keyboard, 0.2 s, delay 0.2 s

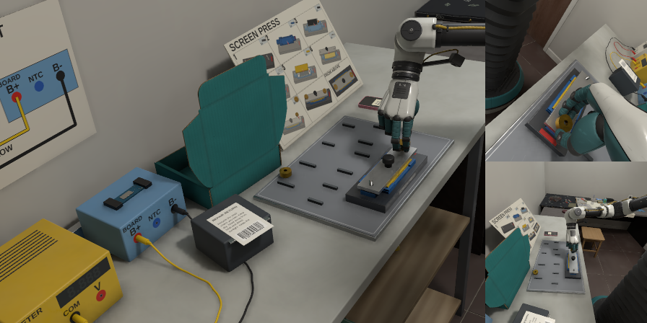R 283 701 1138, 0 100 0, -45 1 -89, 21, tips 15 31 123, 23 66 125, 6 68 125, -10 40 62, -21 39 55. Base. Camera 771, -6 53 85, 99 12 0

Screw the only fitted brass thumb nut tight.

> r1 e13 x15 index 0 -1 1 ring 0 0 -1 little 0 0 -1
